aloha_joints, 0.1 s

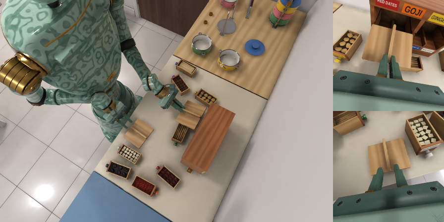R joints -27 6 -30 125 -16 -72 59, 295 -132 55, 66 -7 -75, -10 -99 1, 28. L joints 7 -3 -31 99 -14 -65 55, 507 61 108, 83 0 -56, 0 -100 1, 7. Torso joints 412. Base. Camera 656 -298 1090, -20 30 -93, 86 51 -2
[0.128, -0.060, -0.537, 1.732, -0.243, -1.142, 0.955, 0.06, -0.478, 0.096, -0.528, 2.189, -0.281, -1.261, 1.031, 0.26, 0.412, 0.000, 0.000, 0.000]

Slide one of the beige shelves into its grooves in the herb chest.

[0.147, -0.069, -0.535, 1.703, -0.248, -1.139, 0.954, 0.00, -0.478, 0.096, -0.528, 2.189, -0.281, -1.261, 1.031, 0.26, 0.412, 0.000, 0.000, 0.000]
